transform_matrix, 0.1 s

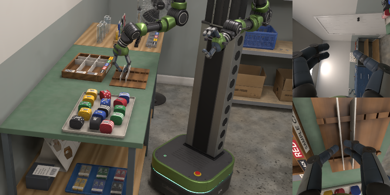R 426 -307 47, -7 9 -99, -59 80 11, 12, tips 0 -15 145, 12 14 146, -12 14 146. L 441 221 349, 99 -6 16, 17 11 -98, 55, tips 0 37 135, 12 -35 135, -12 -36 136. Base. Camera 1850 1063 845, -69 -57 -44, -66 75 7
right matrix: -0.808 -0.585 -0.068 0.426 -0.589 0.803 0.093 -0.307 0.000 0.115 -0.993 0.047; gripper: 0.012; thumb: 0.000 -0.015 0.145; index: 0.012 0.014 0.146; middle: -0.012 0.014 0.146
left matrix: -0.041 0.167 0.985 0.441 -0.993 0.107 -0.059 0.221 -0.115 -0.980 0.162 0.349; gripper: 0.055; thumb: 0.000 0.037 0.135; index: 0.012 -0.035 0.135; middle: -0.012 -0.036 0.136
base: 0.000 0.000 0.000

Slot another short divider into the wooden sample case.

right matrix: -0.808 -0.586 -0.067 0.425 -0.590 0.802 0.092 -0.307 0.000 0.114 -0.993 0.038; middle: -0.012 0.014 0.147
left matrix: -0.041 0.167 0.985 0.441 -0.993 0.106 -0.059 0.221 -0.115 -0.980 0.162 0.349; thumb: 0.000 0.037 0.134; index: 0.012 -0.036 0.136
base: 0.000 0.000 0.001
